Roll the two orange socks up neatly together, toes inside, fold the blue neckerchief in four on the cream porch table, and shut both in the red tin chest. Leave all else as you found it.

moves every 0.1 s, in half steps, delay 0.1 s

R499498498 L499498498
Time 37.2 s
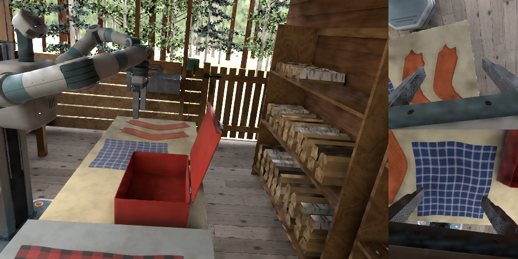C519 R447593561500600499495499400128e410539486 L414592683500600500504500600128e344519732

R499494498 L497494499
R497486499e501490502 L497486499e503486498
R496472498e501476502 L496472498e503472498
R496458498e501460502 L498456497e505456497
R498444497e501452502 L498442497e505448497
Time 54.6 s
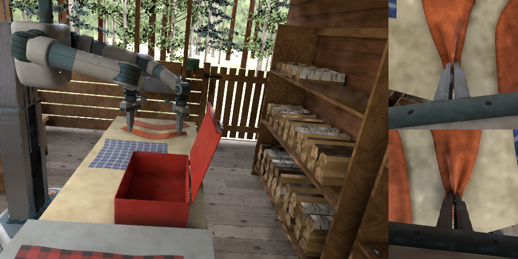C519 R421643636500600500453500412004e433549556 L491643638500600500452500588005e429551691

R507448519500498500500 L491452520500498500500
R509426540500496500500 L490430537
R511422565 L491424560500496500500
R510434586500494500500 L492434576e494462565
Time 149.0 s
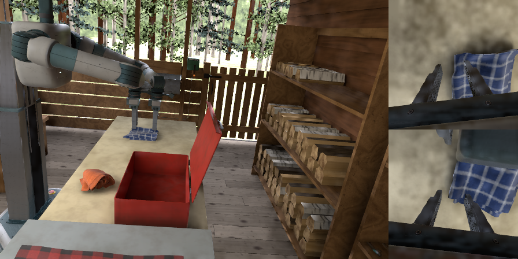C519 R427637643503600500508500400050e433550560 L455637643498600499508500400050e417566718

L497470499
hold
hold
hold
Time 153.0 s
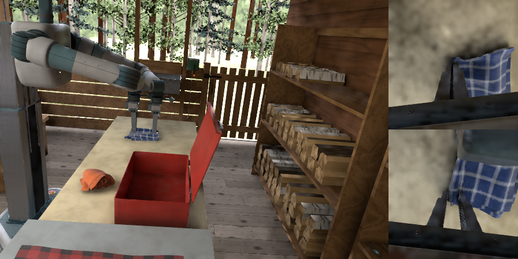C519 R427642637503600500508500400024e432552556 L456643638498600500509500400003e418569713

R498494504500500500511
R499494506
R497492507
hold
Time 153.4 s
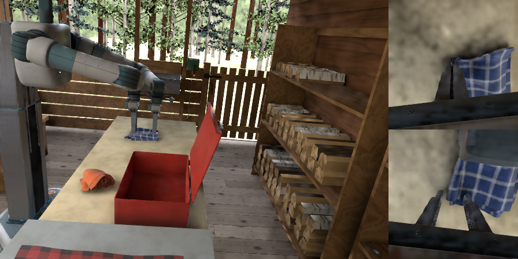C519 R427641638503600500508500400046e432552556 L456643638498600500509500400003e418569713

hold
hold
hold
R499502498
R498506501
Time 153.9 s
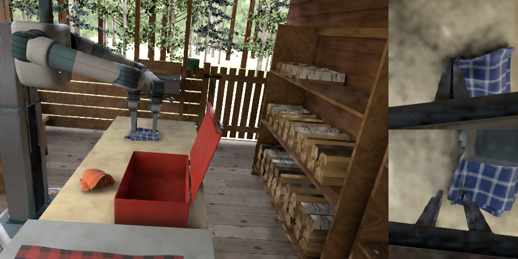C519 R427641638503600500508500400046e432552557 L456643638498600500509500400003e418569713

R498510501
R498512501500500500493
R498508497
R498504494500500500488
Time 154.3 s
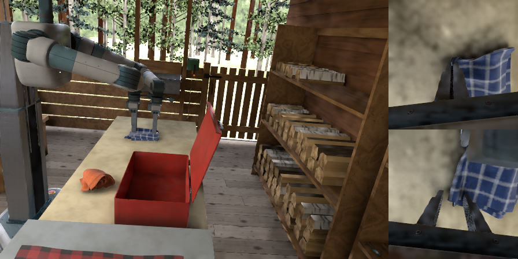C519 R427643639503600500508499400039e432553557 L456643638498600500509500400003e418569713

R498502489
R498502489502500499490
R499502487502500499490
R500502488501500502494
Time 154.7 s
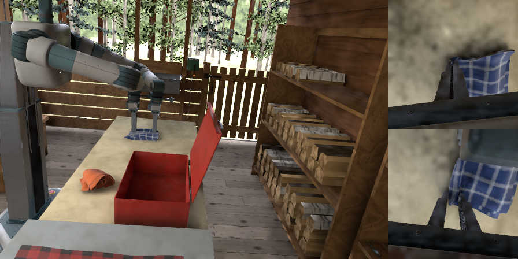C519 R427643637503600500508500400022e432553556 L456643638498600500509500400003e418569713

R499502487
R499502487500500500493
R499502487
R499502487
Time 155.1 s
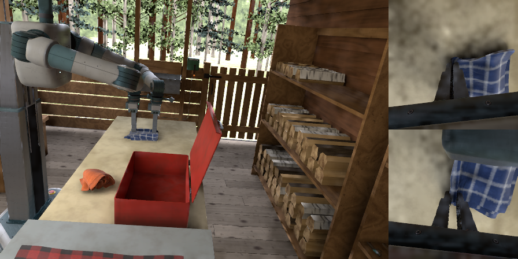C519 R427643636503600500508500400014e432552554 L456643638498600500509500400003e418569713

hold
R498502494500502500493
hold
R499500498500500500494
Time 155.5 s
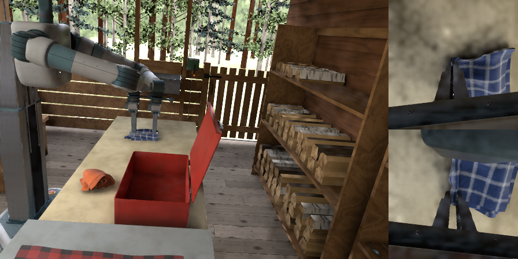C519 R427643635503600500508500400013e432552553 L456643638498600500509500400003e418569713

R499498498500500500494
R497498499500500500494
R497498499
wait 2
R497496499
R497494499500500500512
hold
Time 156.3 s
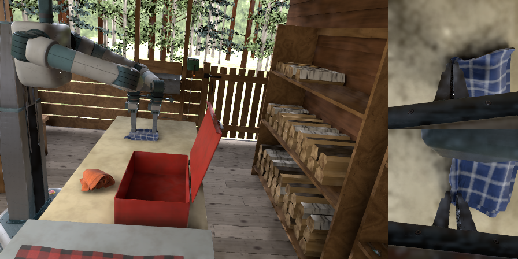C519 R427642635503600500508500400014e432552553 L456643638498600500509500400003e418569713

hold
hold
R500498500500500500511
R499496503
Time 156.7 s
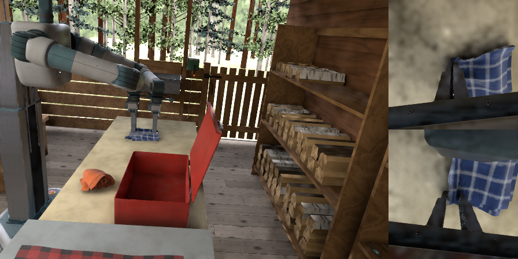C519 R427642635503600500508500400035e432552553 L456643638498600500509500400003e418569713

R499492506500500500516
R497488507
R497486507500500500513
R497486499
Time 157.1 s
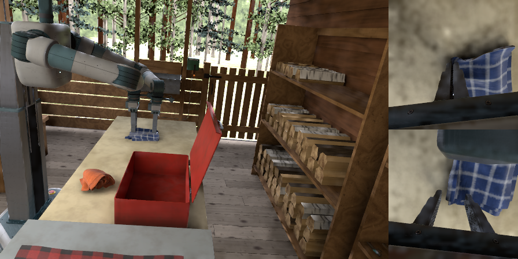C519 R427641636503600500508500400063e432551554 L456643638498600500509500400003e418569713

R499488491500500500513
R500488486
R500490486
R500492488
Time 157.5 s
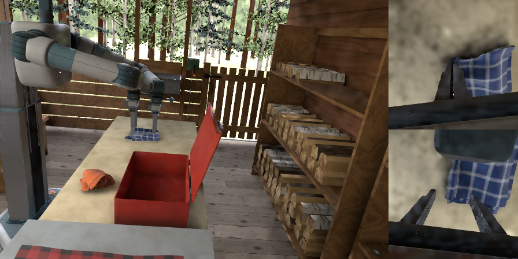C519 R427639635503600500508500400077e432550553 L456643638498600500509500400003e418569713

hold
hold
hold
hold
R489498502501500502488
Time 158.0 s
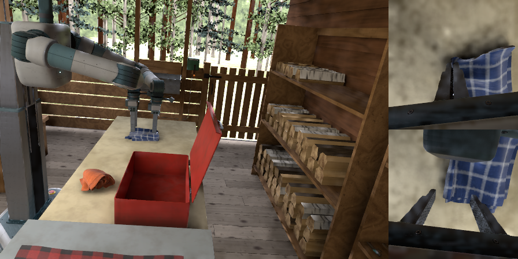C519 R427638633503600500508500400077e432550552 L456643638498600500509500400003e418569713

R479498504501500502475
R468498506500500504500
R468500506500500504489
R474502507
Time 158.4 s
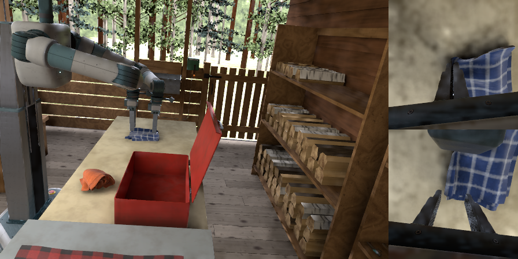C519 R425638634502600500508500400052e432550552 L456643638498600500509500400003e418569713

R481506507501500502493
R488510508
R494514506
R498516504
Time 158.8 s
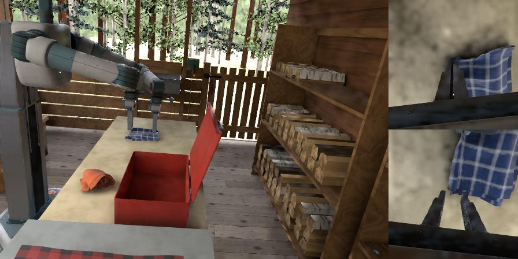C519 R422639635500600500508500400034e432551553 L456643638498600500509500400003e418569713

R498516501
R497512499
hold
hold
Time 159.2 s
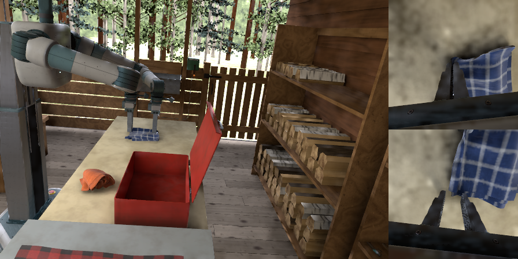C519 R422642636500600500508501400034e432553554 L456643638498600500509500400003e418569713

hold
R500500500500500500494
R502500499500500500486
R502500499
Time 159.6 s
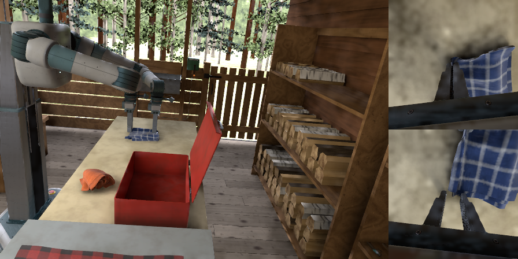C519 R421642636500600501508501400028e432554554 L456643638498600500509500400003e418569713

R501500497500500500493
hold
R498498497500500500493
R498498497500500500493
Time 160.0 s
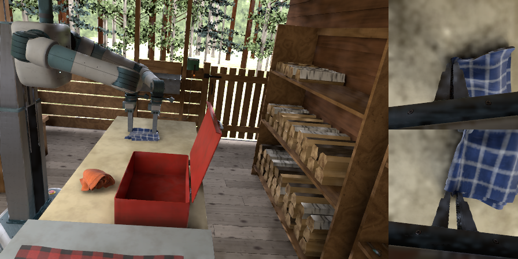C519 R422643636500600500508500400013e432554554 L456643638498600500509500400003e418569713

R498496497500500500495
R501498497
hold
R499498498
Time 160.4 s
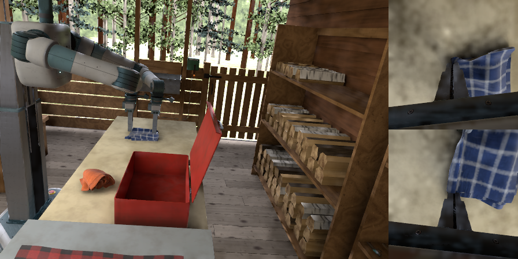C519 R422642635500600500508500400002e432553554 L456643638498600500509500400003e418569713

hold
hold
R500482496 L498486497501500497500
R499468491 L499470491
R500456488 L500456488501500494500
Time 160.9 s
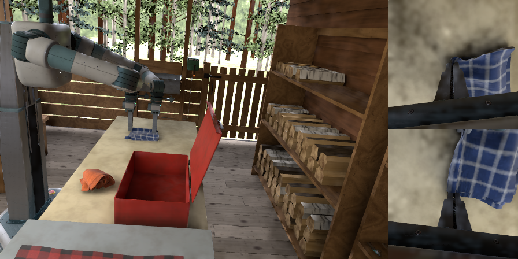C519 R422641635500600500508500400002e432553553 L456642638498600500509500400003e418569713

R499452487 L499448487501500494500
R500452486 L499448487500500493500
R501452487 L497452488
R499466491 L499464491
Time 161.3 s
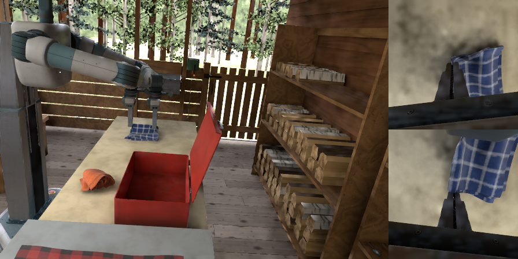C519 R422634633500600501508501400002e433548551 L456634636502600500509500400003e419565713

hold
hold
hold
hold
R501464490500498496500 L496464491501500494500
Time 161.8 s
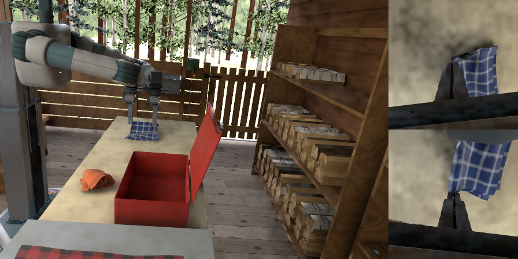C519 R422631632500600500508500400002e433546550 L456631635502600500509500400003e420563713

R501430480500498493500 L498428482500498493500
R503400472502496492500 L500400474502498492500
R503392467502496492500e501418464 L503390472502496492500
R512392466500496493500e499420465 L512392471502498492500
